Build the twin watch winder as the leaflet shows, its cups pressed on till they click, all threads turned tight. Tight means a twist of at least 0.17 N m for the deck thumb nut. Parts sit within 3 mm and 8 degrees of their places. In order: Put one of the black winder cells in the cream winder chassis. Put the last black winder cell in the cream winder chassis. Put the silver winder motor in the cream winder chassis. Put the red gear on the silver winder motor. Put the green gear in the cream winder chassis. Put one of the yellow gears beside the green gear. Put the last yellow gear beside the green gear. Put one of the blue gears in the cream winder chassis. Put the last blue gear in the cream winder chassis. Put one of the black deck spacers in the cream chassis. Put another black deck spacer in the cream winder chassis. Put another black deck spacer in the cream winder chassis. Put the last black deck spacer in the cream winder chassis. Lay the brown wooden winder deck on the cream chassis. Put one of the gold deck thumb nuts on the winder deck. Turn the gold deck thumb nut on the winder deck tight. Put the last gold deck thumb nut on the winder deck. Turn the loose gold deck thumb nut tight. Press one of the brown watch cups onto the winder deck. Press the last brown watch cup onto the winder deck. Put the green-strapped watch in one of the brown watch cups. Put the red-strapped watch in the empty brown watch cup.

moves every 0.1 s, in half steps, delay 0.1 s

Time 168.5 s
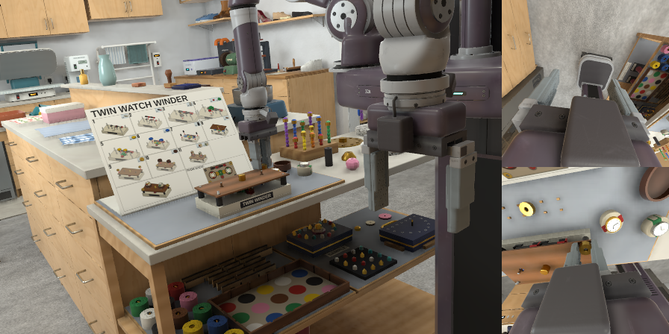C515 R501582550502600498584499555023e506454546 L544553375501600501440500580094e573435394

R501498496502590498500e493500505 Le502500500
R500498498500556500500
hold
hold
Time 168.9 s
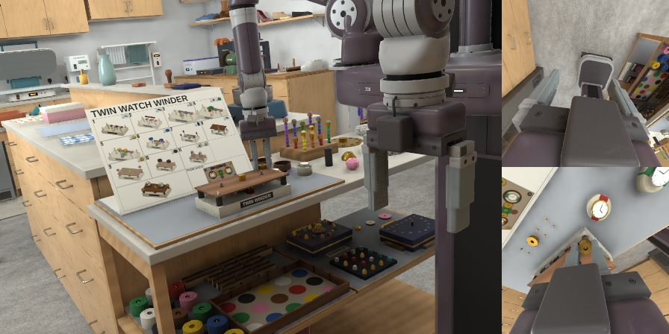C515 R502582550502600498600498506024e505454546 L544553375501600501440500580094e573435394

hold
R500498500502548500500
R500498500502586498500
R502498498500560500500
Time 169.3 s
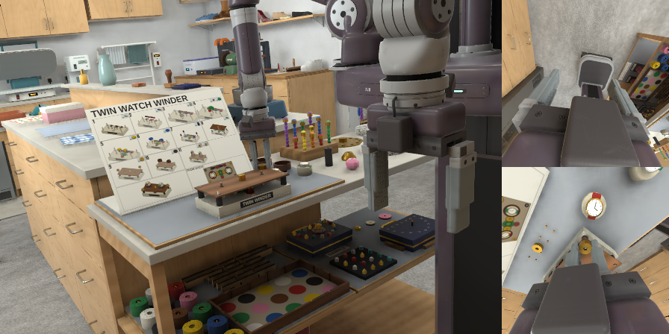C515 R502582550502600498598497482024e506454546 L544553375501600501440500580094e573435394

R502498498500522500500
hold
hold
R502498500500500500513
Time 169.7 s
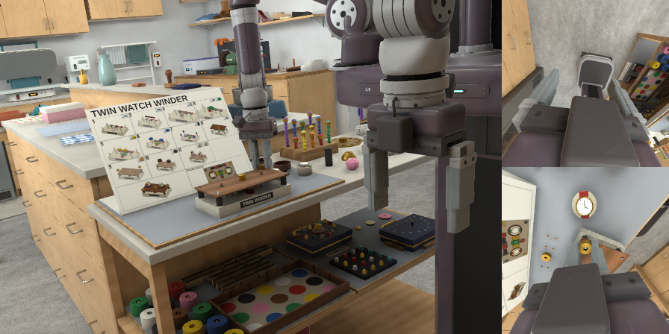C515 R501582550502600498594497465023e506454546 L544553375501600501440500580094e573435394

hold
R505500497
hold
R504498499500494500500
